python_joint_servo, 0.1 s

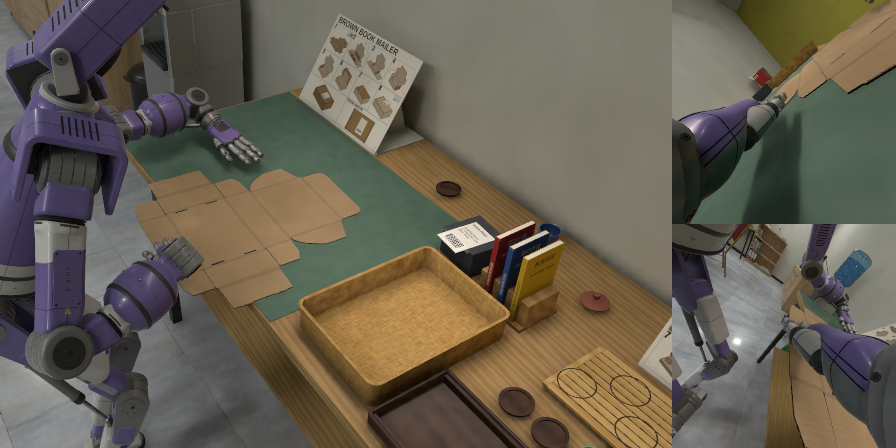R joints 5 38 -12 136 69 -75 -59, 224 -90 798, 0 18 -98, -3 98 18, 30, tips 55 104 75, 26 143 97, 4 153 102, -18 145 97. L joints 40 36 16 63 90 -86 -96, 482 369 780, 27 -31 -91, -38 83 -40, 29, tips 56 -104 74, 26 -141 100, 4 -153 102, -18 -145 97. Torso joints 421. Base. Camera 144 -1343 1894, 28 74 -60, 94 -33 4
right.servo_j([0.081, 0.663, -0.214, 2.381, 1.198, -1.303, -1.026])
right.gripper.move(0.030)
right.move_thumb(0.055, 0.104, 0.075)
right.move_index(0.026, 0.143, 0.097)
right.move_middle(0.004, 0.153, 0.102)
right.move_ring(-0.018, 0.145, 0.097)
left.servo_j([0.705, 0.622, 0.271, 1.105, 1.568, -1.508, -1.680])
left.gripper.move(0.029)
left.move_thumb(0.056, -0.104, 0.074)
left.move_index(0.026, -0.141, 0.100)
left.move_middle(0.004, -0.153, 0.102)
left.move_ring(-0.018, -0.145, 0.097)
torso.move(0.421)
base.move(0.000, 0.000, 0.000)

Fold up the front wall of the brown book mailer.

right.servo_j([0.073, 0.655, -0.229, 2.344, 1.187, -1.282, -1.060])
right.gripper.move(0.029)
right.move_middle(0.004, 0.153, 0.103)
right.move_ring(-0.017, 0.145, 0.097)
left.servo_j([0.875, 0.631, 0.213, 0.813, 1.579, -1.576, -1.907])
left.gripper.move(0.028)
left.move_thumb(0.056, -0.104, 0.075)
left.move_index(0.026, -0.143, 0.097)
left.move_ring(-0.018, -0.144, 0.098)
